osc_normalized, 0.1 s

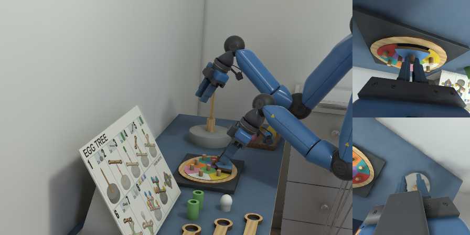R 628 -177 204, 47 4 -88, 61 -73 30, 28. L 491 68 64, 50 7 -87, -14 99 0, 13. Base. Camera 264 1714 686, 23 -93 -28, -97 -25 5

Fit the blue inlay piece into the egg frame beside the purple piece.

[0.000, 0.000, 0.000, 0.000, 0.000, 0.000, 0.40, 0.001, -0.002, -0.008, 0.000, 0.000, 0.000, 0.99, 0.000, 0.000, 0.000]
